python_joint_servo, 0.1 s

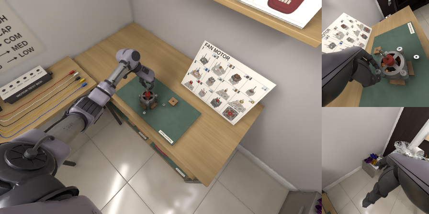R joints -3 7 135 -21 -100 67, 402 -362 246, 31 14 -94, 39 -92 -1, 96, tips 15 -12 123, 26 105 124, 5 106 125, -16 106 122, -40 102 103. L joints 25 34 70 65 -86 -70, 522 445 103, -1 1 -100, -50 87 1, 6, tips 14 -32 123, 22 -61 125, 5 -44 63, -12 -41 56, -27 -39 51. Torso joints 480. Base. Head 43 63. Camera 206 43 833, 33 31 -89, 68 -73 0
right.servo_j([-0.051, 0.124, 2.350, -0.368, -1.750, 1.164])
right.gripper.move(0.096)
right.move_thumb(0.015, -0.012, 0.123)
right.move_index(0.026, 0.105, 0.124)
right.move_middle(0.005, 0.106, 0.125)
right.move_ring(-0.016, 0.106, 0.122)
right.move_little(-0.040, 0.102, 0.103)
left.servo_j([0.441, 0.589, 1.217, 1.129, -1.497, -1.222])
left.gripper.move(0.006)
left.move_thumb(0.014, -0.032, 0.123)
left.move_index(0.022, -0.061, 0.125)
left.move_middle(0.005, -0.044, 0.063)
left.move_ring(-0.012, -0.041, 0.056)
left.move_little(-0.027, -0.039, 0.051)
torso.move(0.480)
base.move(0.000, 0.000, 0.000)
head.move(0.754, 1.101)

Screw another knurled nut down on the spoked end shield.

right.servo_j([-0.051, 0.124, 2.349, -0.370, -1.748, 1.163])
left.servo_j([0.253, 0.618, 1.456, 1.020, -1.236, -0.725])
left.gripper.move(0.008)
left.move_thumb(0.014, -0.030, 0.123)
left.move_index(0.022, -0.063, 0.125)
left.move_middle(0.005, -0.044, 0.064)
left.move_ring(-0.012, -0.041, 0.057)
left.move_little(-0.027, -0.039, 0.052)
